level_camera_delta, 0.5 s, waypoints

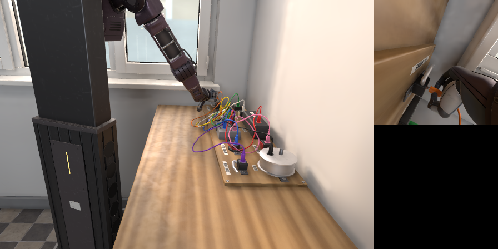R 196 363 1339, 90 35 25, -25 -5 97, 2, tips 14 28 89, 16 47 91, 5 38 52, -8 37 47, -19 35 42. Base. Camera 420, 1 36 93, 100 -3 0

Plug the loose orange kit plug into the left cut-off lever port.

R501505499500500501498t504525483i506478480m500500500l500500499 B500500500
